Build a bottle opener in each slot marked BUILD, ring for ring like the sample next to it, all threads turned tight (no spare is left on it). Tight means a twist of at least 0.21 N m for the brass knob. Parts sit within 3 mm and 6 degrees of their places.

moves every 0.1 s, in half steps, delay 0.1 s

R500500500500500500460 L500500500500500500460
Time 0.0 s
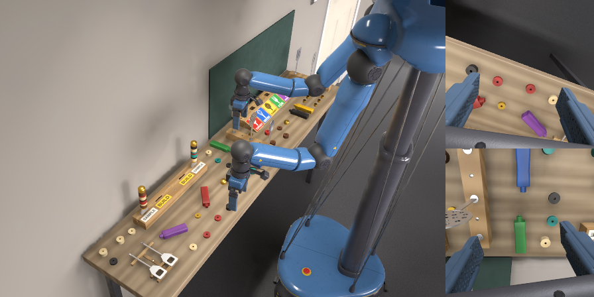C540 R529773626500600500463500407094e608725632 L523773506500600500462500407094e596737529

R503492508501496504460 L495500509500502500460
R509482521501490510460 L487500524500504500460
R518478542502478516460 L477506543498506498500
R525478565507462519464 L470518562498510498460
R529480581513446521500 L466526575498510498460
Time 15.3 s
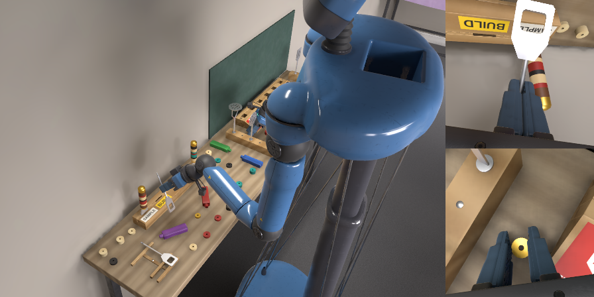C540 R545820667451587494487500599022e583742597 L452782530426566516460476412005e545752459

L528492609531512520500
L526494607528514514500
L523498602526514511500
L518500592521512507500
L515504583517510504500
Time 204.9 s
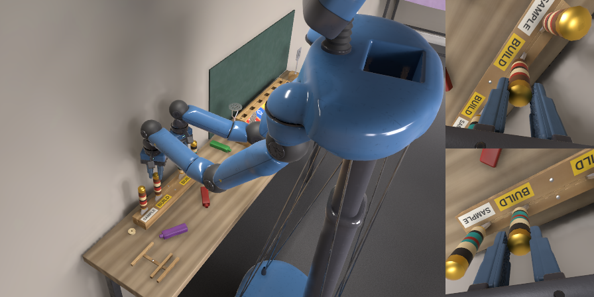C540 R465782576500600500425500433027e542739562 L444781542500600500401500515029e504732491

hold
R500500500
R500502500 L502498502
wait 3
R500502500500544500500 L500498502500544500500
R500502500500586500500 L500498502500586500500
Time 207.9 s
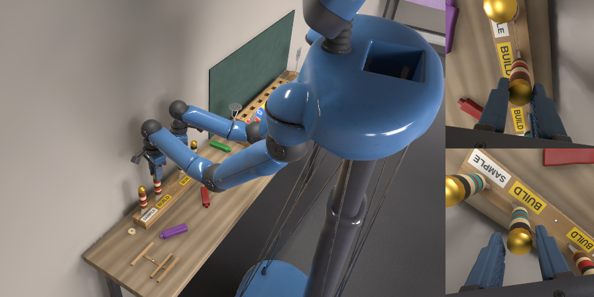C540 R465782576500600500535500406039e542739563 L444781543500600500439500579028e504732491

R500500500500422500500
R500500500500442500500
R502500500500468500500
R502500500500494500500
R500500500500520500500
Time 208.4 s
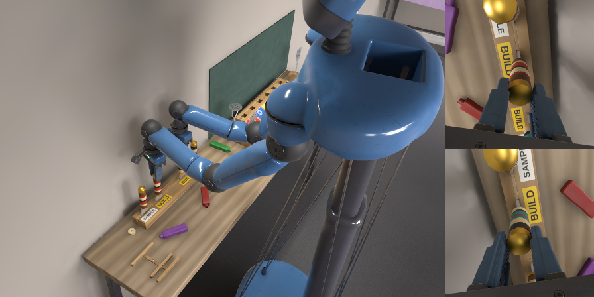C540 R465782576500600500584500445028e542739563 L444781543500600500439500579028e504732491

R500500500500544500500
R502500500500568500500
R502500500500588500500
R500500500500596500500
R500500500500598500500
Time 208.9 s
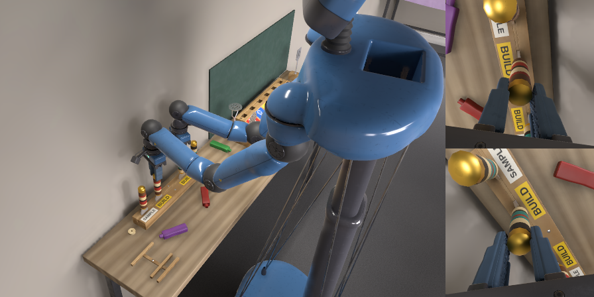C540 R465782576500600500549500413028e542739563 L444781543500600500439500579028e504732491

R502500500500598500500
R502498500500598500500
R500498500500598500500
R500498498500594500500
R500498498500580500500
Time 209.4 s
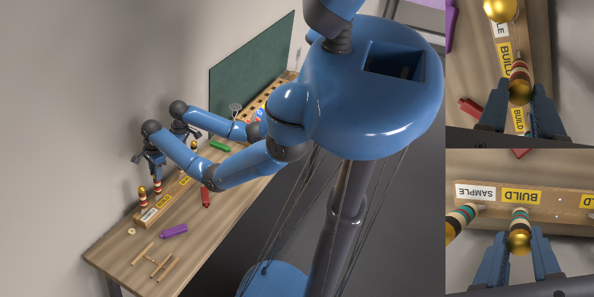C540 R465782576500600500454500411029e542739563 L444781543500600500439500579028e504732491

R500500500500560500500
R500500500500534500500
hold
hold
R502500500500544500500
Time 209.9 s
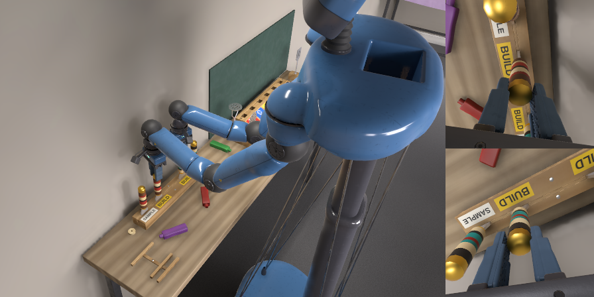C540 R465782576500600500425500434028e542739563 L444781543500600500439500579028e504732491

R502500500500586500500
R500498500500600500500
R500498500500596500500
R500498500502562500500
hold
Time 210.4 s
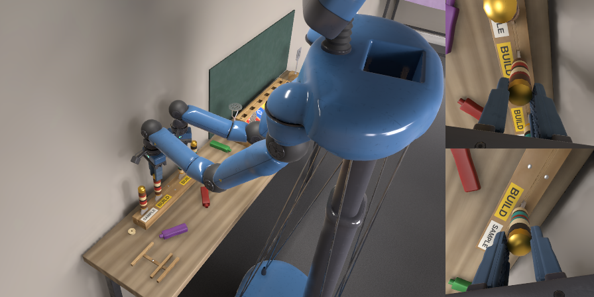C540 R465782576500600499400500495029e542739563 L444781543500600500439500579028e504732491

R502500500500504500500
hold
R502500500500502500513 L502498500500502500513
hold
hold
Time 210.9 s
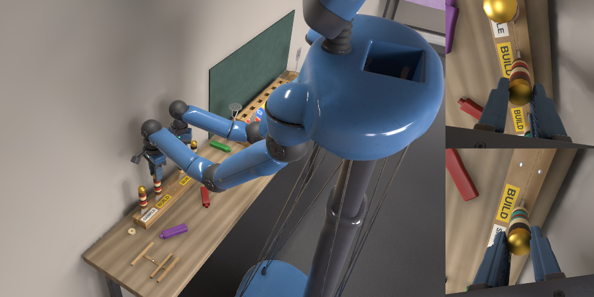C540 R465782576500600500400500505028e542739563 L444781543500600500439500579028e504732491

hold
R500498500
hold
hold
hold
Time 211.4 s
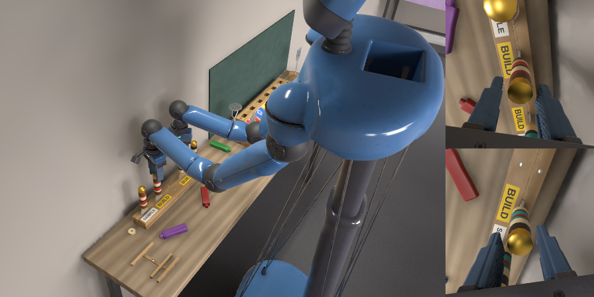C540 R465782576500600500400500505041e542739563 L444781543500600500440500580041e505732491

hold
R506482501500500502525 L499482494500500502525
R515466504501500506500 L500464484503500506500
R534462514504500514500 L502458466510500513500
R555464523509498521500 L505460443516500518500
R577472530511498525500 L506464421517502520500
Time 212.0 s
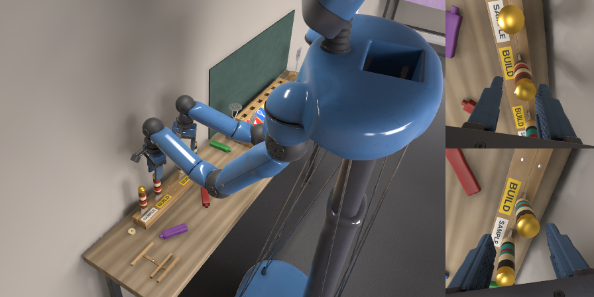C540 R470775579492600502400492505066e547742562 L444774537493600505440492579046e507735488

R585480533513498522500 L506470408513502519500
R583486533512498515500 L504478411508502517500
R573492533511500509500 L501484419506502513500
R560496528509502505500 L497488432503500508500
R547496522506502503500 L499492446501498506500
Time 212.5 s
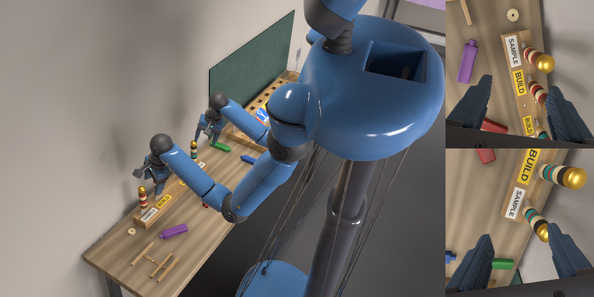C540 R492771587476596513403476502066e571751560 L445767514478596516444474579066e519746471

R534498516504502501500 L499494462501496504500
R524500511502502502500 L501496476500496502500
R511500505502502500500 L500498488
hold
L500500500
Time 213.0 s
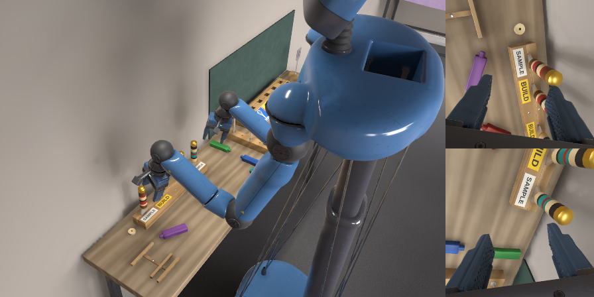C540 R499770590475596516403475503066e579752558 L445766506475596516443472577066e522748467

R500500500
hold
hold
hold
hold
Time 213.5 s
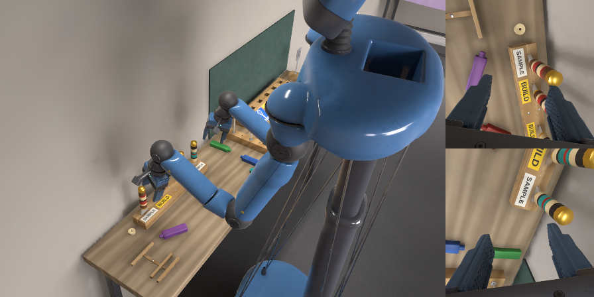C540 R499770590476596516403475503066e579752558 L445766506475596516443472577066e522748467

hold
hold
hold
hold
hold
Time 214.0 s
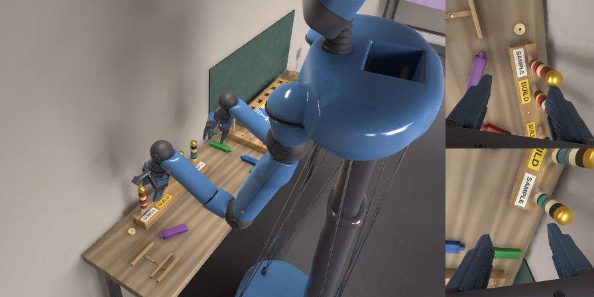C540 R498770590476596516403475503066e579752558 L445766506475596516443472577066e522748467

hold
hold
hold
hold
hold
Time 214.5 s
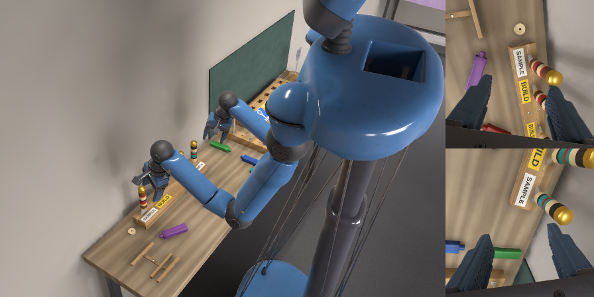C540 R499770590476596516403475503066e579752558 L445766506475596516443472577066e522748467

done
